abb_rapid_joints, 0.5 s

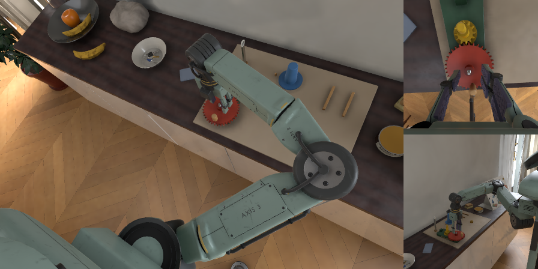R joints 43 106 -87 114 -74 86 75, 651 122 90, -1 0 -100, -6 -100 0, 44. Torso joints 589. Base. Camera 368 -155 816, 20 35 -92, 48 -85 -21
MoveAbsJ [42.7,106.1,-87.2,113.9,-73.8,85.9,74.7], vmax, fine, tool0;
g_MoveTo 44.0;
Set_torso [589.0];
Set_base [0.0,0.0,0.0];

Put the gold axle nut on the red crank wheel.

MoveAbsJ [53.4,102.2,-81.7,113.5,-75.6,92.6,30.9], vmax, fine, tool0;
Set_base [-0.1,0.1,0.0];
